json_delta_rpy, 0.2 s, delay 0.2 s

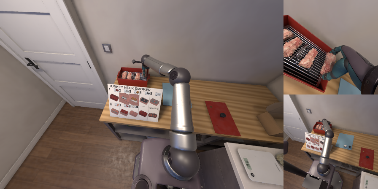R 772 238 169, 0 0 -100, 100 5 0, 84, tips 15 -1 125, 24 97 126, 6 99 125, -10 43 56, -22 41 51. Base. Camera 18 165 792, 60 8 -80, 13 -99 0

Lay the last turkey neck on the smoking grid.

{"arm": {"position": {"x": 0.4, "y": 0.3, "z": 1.0}, "rotation": {"roll": 0.0, "pitch": 0.3, "yaw": -0.2}, "grip": 0.73}}
